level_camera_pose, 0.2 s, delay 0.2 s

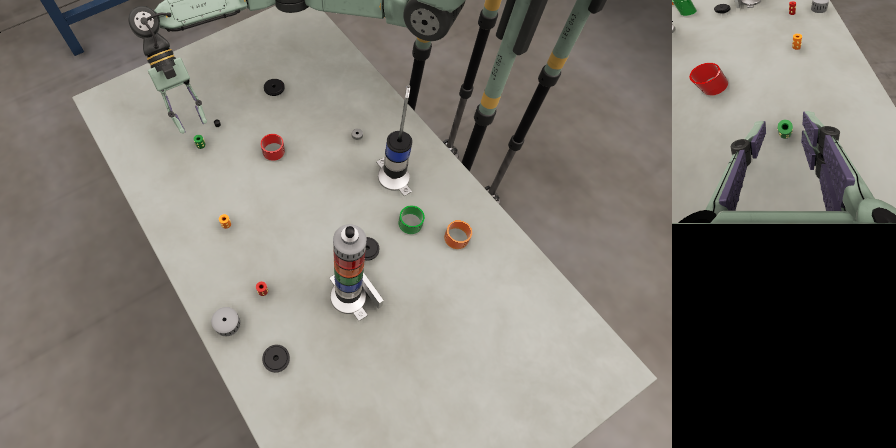R -376 1046 823, 34 71 -62, -88 1 -48, 46. Base. Camera 1117, -1 89 45, 100 1 0
R406761456534571438412501452046 B500500500

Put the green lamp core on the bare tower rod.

R406764454534571438412500452046
